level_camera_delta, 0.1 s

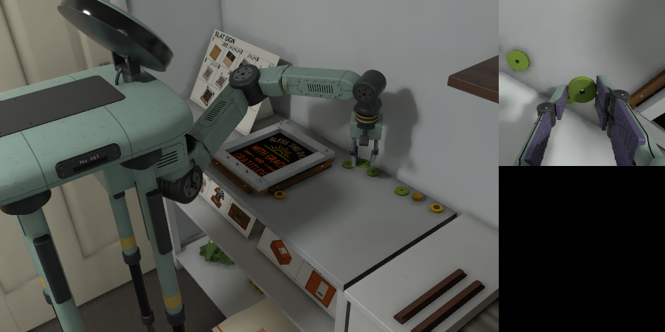R 296 756 1164, 5 99 15, -96 1 28, 37. Base. Camera 848, -3 55 84, 100 5 0

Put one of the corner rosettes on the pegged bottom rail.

R441498497500507502494 B500500500
